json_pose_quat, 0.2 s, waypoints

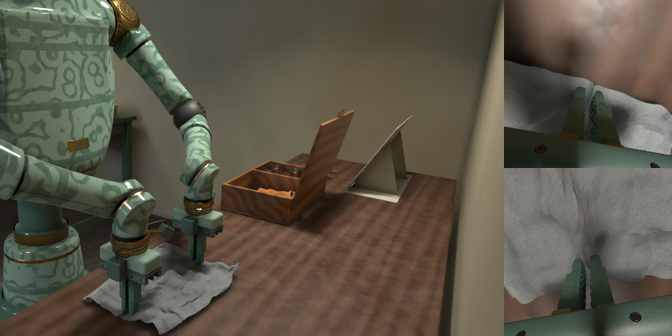R 394 -118 13, 0 -1 -100, 100 -1 0, 7. L 393 114 14, 0 -1 -100, 100 1 0, 9. Base. Camera 903 -681 516, -41 87 -28, 89 45 7
{"right": {"position": [0.394, -0.118, 0.013], "rotation": [0.001, 0.712, 0.702, -0.004], "gripper": 0.007}, "left": {"position": [0.393, 0.114, 0.014], "rotation": [0.005, 0.705, 0.709, -0.002], "gripper": 0.009}, "base": [0.000, 0.000, 0.000]}

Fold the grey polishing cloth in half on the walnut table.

{"right": {"position": [0.394, -0.118, 0.011], "rotation": [0.004, 0.710, 0.705, -0.002], "gripper": 0.002}, "left": {"position": [0.392, 0.116, 0.010], "rotation": [0.006, 0.705, 0.709, 0.000]}, "base": [0.000, -0.001, 0.000]}
